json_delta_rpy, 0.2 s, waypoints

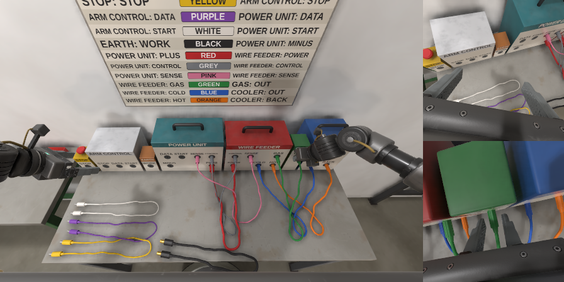R 567 -387 140, 39 0 -92, 0 -100 0, 30. L 440 415 316, 51 -27 -82, -48 -88 0, 110. Base. Head 0 51. Camera 125 0 819, 62 0 -78, 0 -100 0

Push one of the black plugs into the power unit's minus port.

{"right": {"position": {"x": -18.9, "y": 7.0, "z": 24.8}, "rotation": {"roll": 0.2, "pitch": -0.3, "yaw": 0.9}, "grip": 0.31}, "left": {"position": {"x": 0.0, "y": 0.8, "z": -0.4}, "rotation": {"roll": 0.0, "pitch": 0.2, "yaw": -0.3}}, "base": {"forward": 0.2, "left": 0.0, "turn_left": 0.0}, "head": {"pan": 0.0, "tilt": -0.1}}
